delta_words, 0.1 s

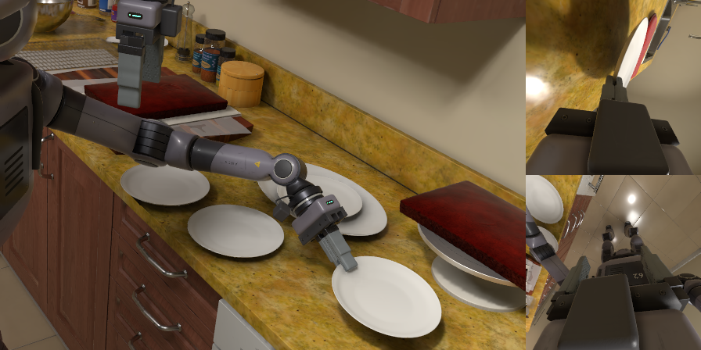R -120 342 897, 0 100 0, -12 0 -99, 94. L 253 689 1040, 58 53 -62, 36 -85 -39, 4. Camera 766, 7 45 89, 99 -14 0

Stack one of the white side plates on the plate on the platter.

R right 0 L left 6 up 3 away 16 ccw 3 close 4
